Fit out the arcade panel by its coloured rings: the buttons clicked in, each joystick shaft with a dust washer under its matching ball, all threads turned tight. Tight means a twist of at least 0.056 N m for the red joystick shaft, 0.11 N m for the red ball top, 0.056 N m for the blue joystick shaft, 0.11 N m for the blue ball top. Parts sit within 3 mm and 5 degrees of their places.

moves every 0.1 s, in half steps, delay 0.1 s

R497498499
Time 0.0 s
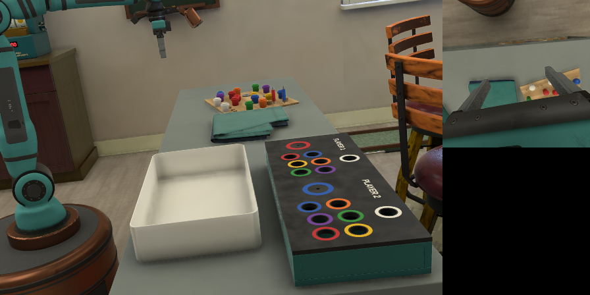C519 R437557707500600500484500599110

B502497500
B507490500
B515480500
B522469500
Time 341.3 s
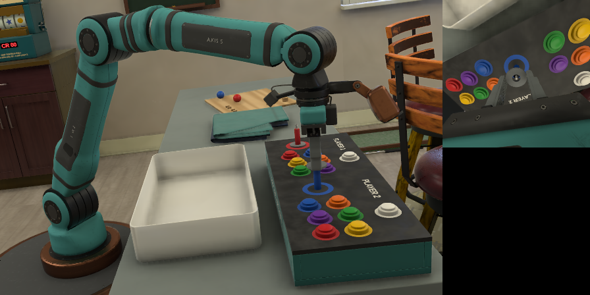C519 R537594481500600500519500598040

hold
R498500501
R498504501
R498508501
R498512501
hold
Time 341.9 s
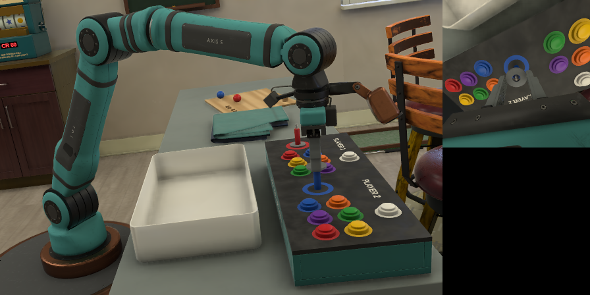C519 R537594481500600500519500598040

hold
hold
hold
R497512502
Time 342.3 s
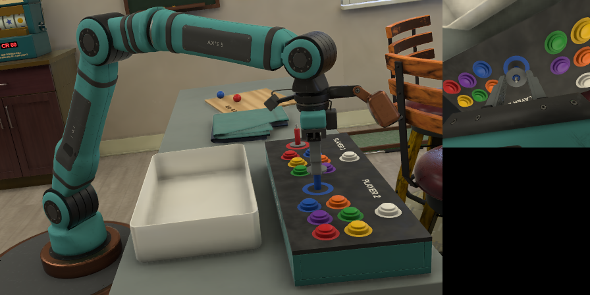C519 R537596481500600500519500598040

R497528502
R497546502
R498554501
R498546501
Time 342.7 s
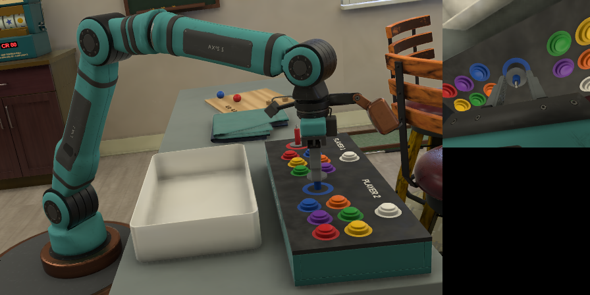C519 R537599481500600500519500598040

R498534501
hold
hold
hold
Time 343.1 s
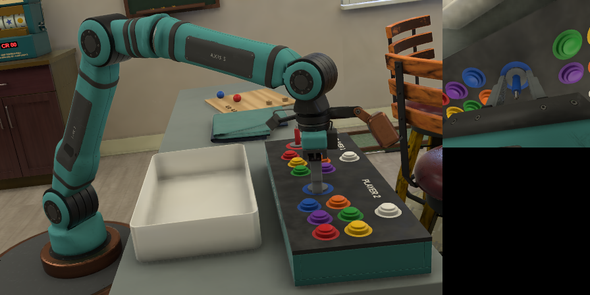C519 R537606481500600500519500598040

hold
R498498501500500500510
R498498501500500500509
hold
hold
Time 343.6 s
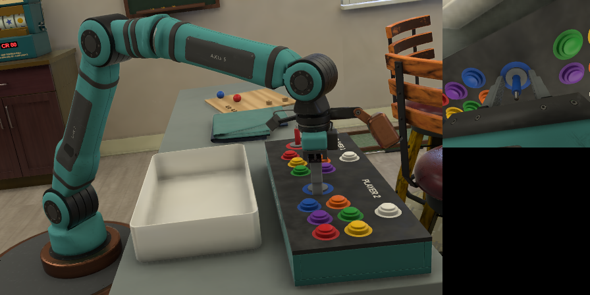C519 R537607481500600500519500598049

R497480502
R498454501
R497420507
R497390517
R493390545500494500497
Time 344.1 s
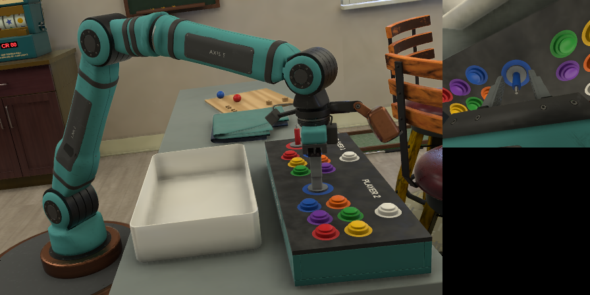C519 R537602481500600500519500598049

R489414586500482500500
R484450622500472500500
R483476645500464500500
R481488653500462500500
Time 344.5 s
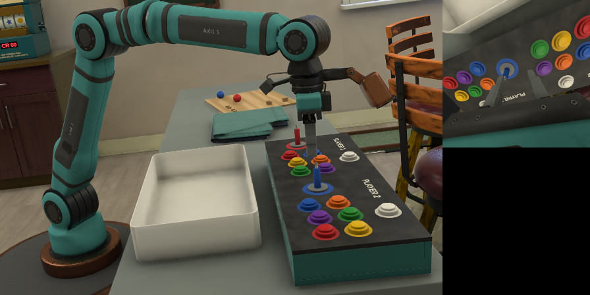C519 R536589489500600500514500599046

R479494655500460500500
R479496655500460500500
R479496655502460499500
R479496655503462501500
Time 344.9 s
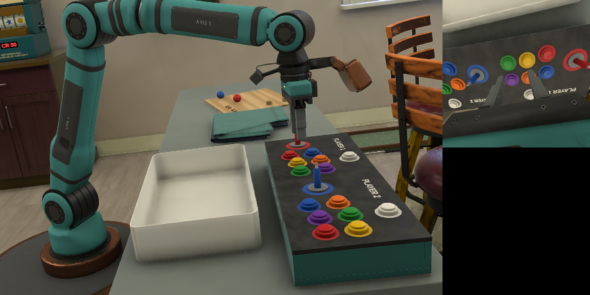C519 R533587515500600499491501600046

R481496653503462501500
R482498655500462500500
R480498656500460500500
R480498656502460499500
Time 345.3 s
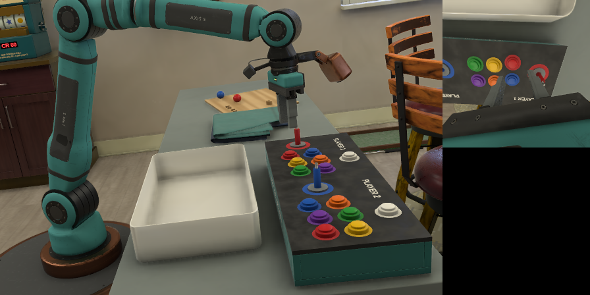C519 R530587539500600500470500595046

R479496655502460499500
R481496653503462501500
R479496655502462499500
R480498656501462502500
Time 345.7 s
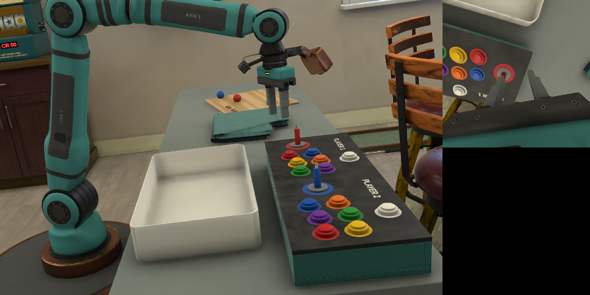C519 R527587563500600499450501587046

R480498656502460499500
R480498656501460502500
R482498655502460499500
R479496655503462501500
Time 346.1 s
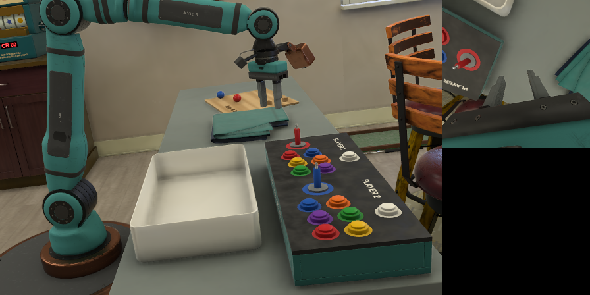C519 R524587584500600499435500576046

R479496655502462499500
R479496655503462501500
R482498655500460500500
R482498655501460502500
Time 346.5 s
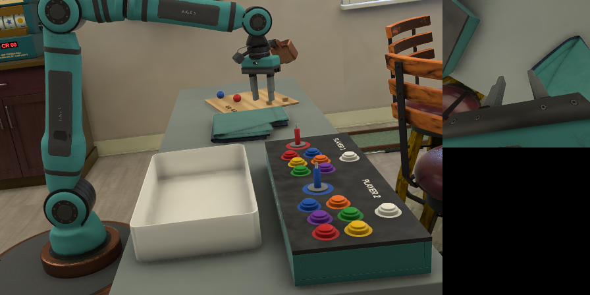C519 R521587611500600499419500558046

R482498655501460502500
R482498655503462501500
R481498653503462501500
R481498653502462499500
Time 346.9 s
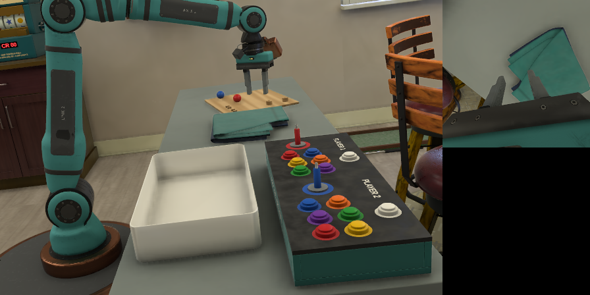C519 R518587635499600499408500539046

R482498655502460499500
R482498655502460499500
R482498655503460501500
R481496653501462502500
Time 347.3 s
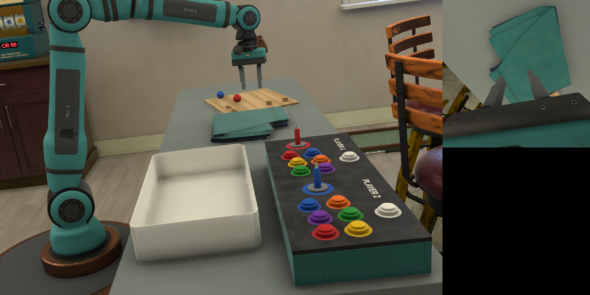C519 R515587659500600499402500519046

R482496655501462502500
R482498655501462502500
R482498655503460501500
R483498652503460501500
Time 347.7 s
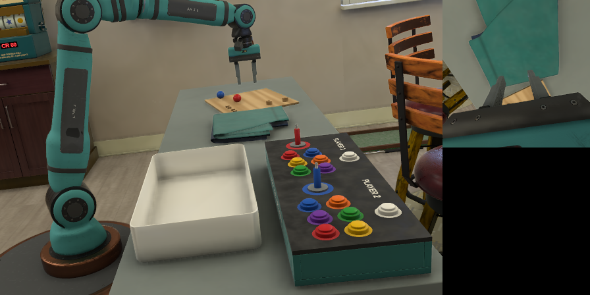C519 R512587683500600499400500498046

R483496652502460499500
R483498652502462499500
R480498652500462500500
R480500652501462502500
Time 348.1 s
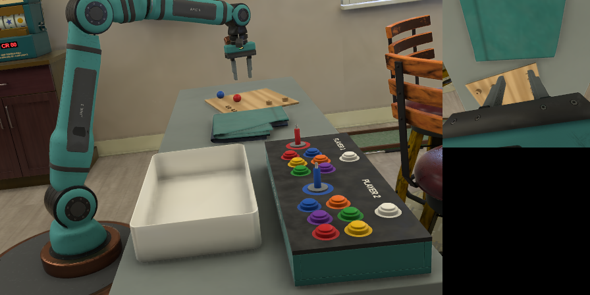C519 R509587707500600499403500477046

R480500652501460502500
R481504651503460501500
R481512651503460501500
R482526648502460499500
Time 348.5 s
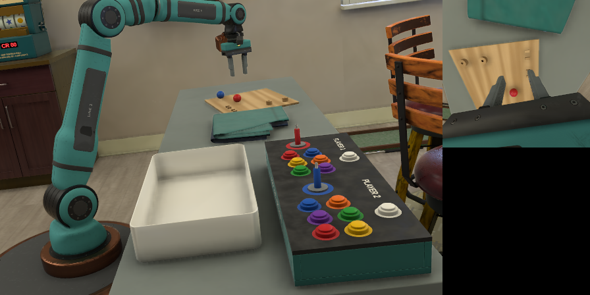C519 R506587731500600499410499457046

R483544642502462499500
R483568628500462500500
R485592605501462502500
R489602574501460502500
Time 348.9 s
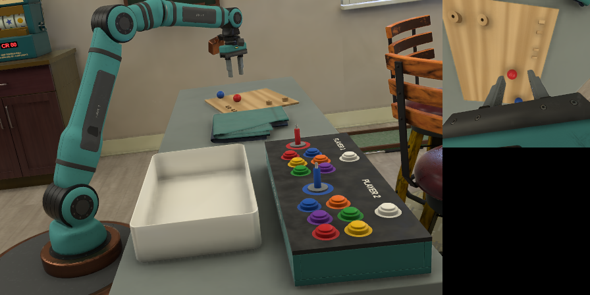C519 R503593753500600499421500439046

R493596545503460501500
R495572522502466499500
R495542508
hold
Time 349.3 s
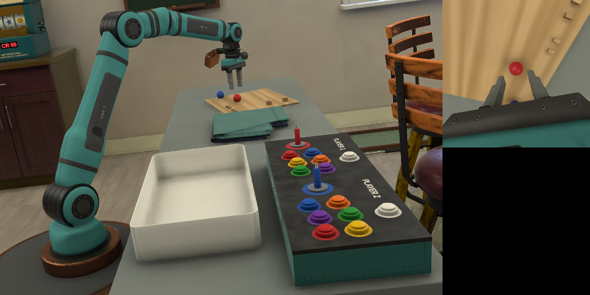C519 R502609763500600500436499423046

hold
hold
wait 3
R501496494
hold
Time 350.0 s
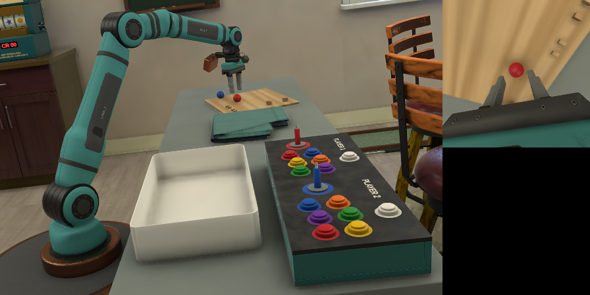C519 R502611764500600500439500421046

hold
hold
hold
R498512497
R498526497
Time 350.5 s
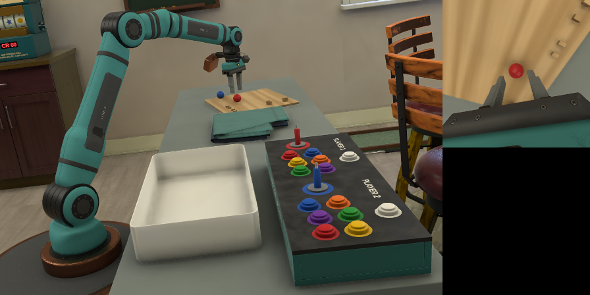C519 R502611763500600500439500421046

R498536497
R499536498
R499532498
R499528498
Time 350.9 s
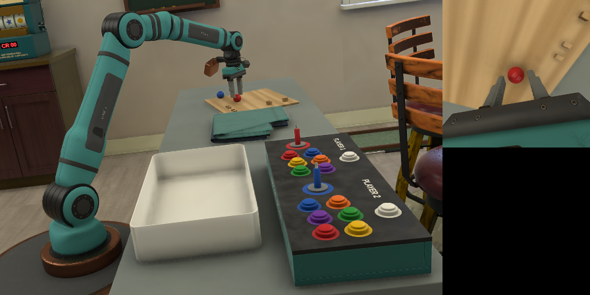C519 R502617763500600500439500421046

R499520498
hold
hold
hold
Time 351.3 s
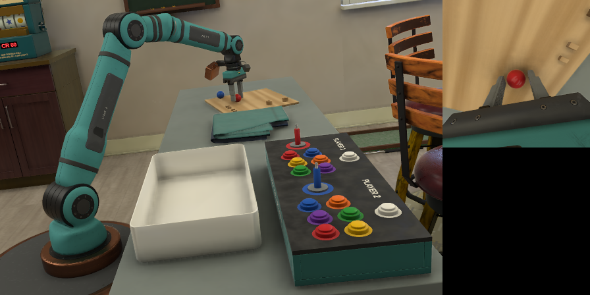C519 R502620763500600500439500421046

R497498499500500500494
hold
hold
R498496497500500500494
hold
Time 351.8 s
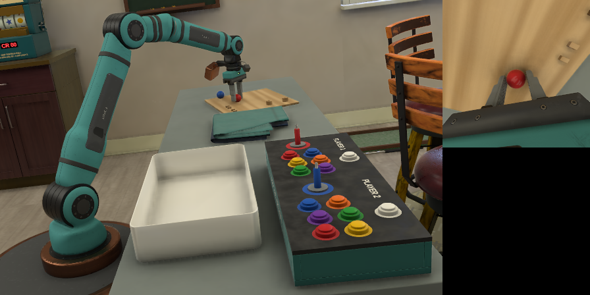C519 R502620763500600500439499421040

R498496497500500500494
R499496498
hold
R499482498
R501456497
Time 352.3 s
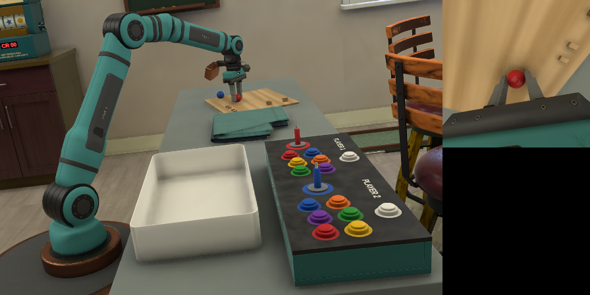C519 R502620763500600499439499421035

R501422490
R502390477
R505372456
R508370432
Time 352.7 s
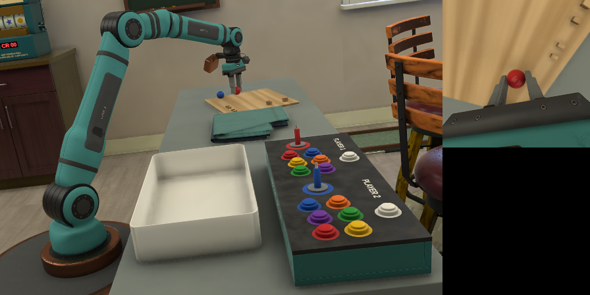C519 R502609762500600499439499421035

R513384410
R516400389
R518420374500500500500
R520436363
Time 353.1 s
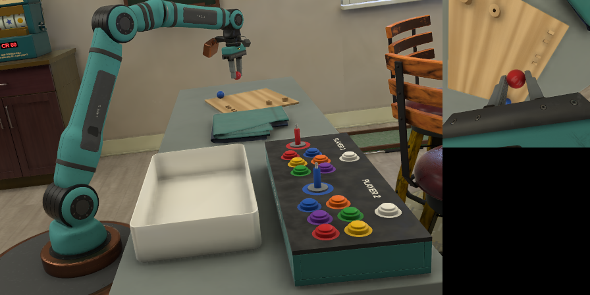C519 R504592748500600500439500421035

R521452357
R521466353
R521476350
R521482350
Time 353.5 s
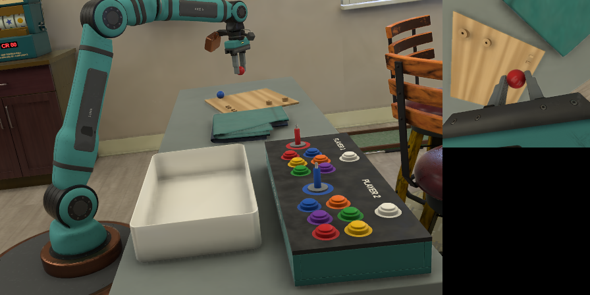C519 R508585726500600500439500421035

R523490349
R523494349
R522496347
R522496347
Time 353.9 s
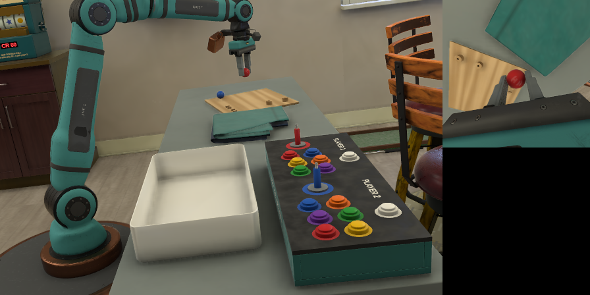C519 R512583703500600500439500420035

R520496348
R522498347
R523496349
R523498349
